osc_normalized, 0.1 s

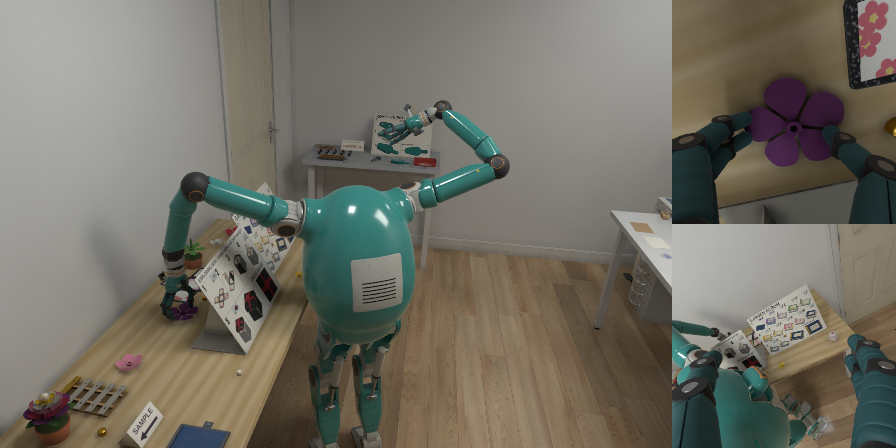R 273 -234 553, 43 76 -50, 66 -64 -40, 126, tips 0 -75 146, 12 74 147, -12 74 147. L 111 622 24, -3 2 -100, 62 -79 -4, 74, tips 0 50 145, 12 -41 147, -12 -42 147. Base. Camera -1495 608 1068, 86 -31 -42, -33 -94 1

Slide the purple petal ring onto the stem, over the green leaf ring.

[0.000, 0.000, 0.000, 0.000, 0.000, 0.000, -1.00, 0.000, 0.000, 0.000, 0.000, 0.000, 0.000, 0.000, 0.000, 0.000, 0.025, -0.001, 0.052, 0.006, -0.007, 0.014, 0.06, 0.000, 0.000, 0.000, 0.000, 0.000, 0.000, 0.000, 0.000, 0.000, 0.000, 0.000, 0.000]
